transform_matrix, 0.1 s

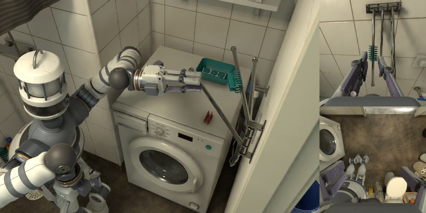R 345 -220 277, 0 0 -100, 0 -100 0, 120. L 544 127 529, 97 18 14, 13 4 -99, 25. Camera 713 -452 1071, -30 62 -73, 91 42 -1
right matrix: 1.000 0.000 -0.001 0.345 0.000 -1.000 0.001 -0.220 -0.001 -0.001 -1.000 0.277; gripper: 0.120
left matrix: 0.185 0.131 0.974 0.544 -0.983 0.036 0.182 0.127 -0.011 -0.991 0.135 0.529; gripper: 0.025

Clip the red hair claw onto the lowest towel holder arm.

right matrix: 1.000 0.000 0.000 0.345 0.000 -1.000 0.000 -0.220 0.000 0.000 -1.000 0.277
left matrix: 0.184 0.085 0.979 0.498 -0.983 0.030 0.182 0.115 -0.014 -0.996 0.089 0.505; gripper: 0.030
